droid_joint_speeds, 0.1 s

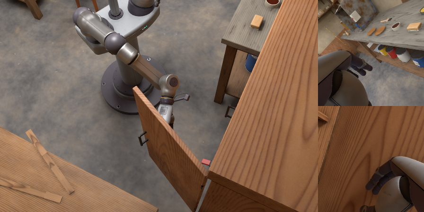R joints -6 64 72 -112 64 144, 794 -273 896, 51 -29 -81, 37 -78 51, 32, tips 16 27 137, 25 76 138, 5 76 137, -14 76 134. L joints -42 14 110 139 -107 -41, 251 165 1051, -7 12 -99, 1 -99 -12, 106, tips 17 12 136, 28 -115 137, 5 -116 138, -18 -116 134. Camera 1213 -580 2290, -37 24 -90, 63 78 -5

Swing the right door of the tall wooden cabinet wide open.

[0.36, -0.20, 0.10, -0.24, -0.30, 0.05, 0.69, 0.000, 0.000, 0.000, 0.000, 0.000, 0.000, 0.000, 0.000, 0.000, 0.000, 0.000, 0.000, -0.01, 0.00, 0.00, 0.00, 0.00, 0.01, 0.00, 0.000, 0.000, 0.000, 0.000, 0.000, 0.000, 0.000, 0.000, 0.000, 0.000, 0.000, 0.000]
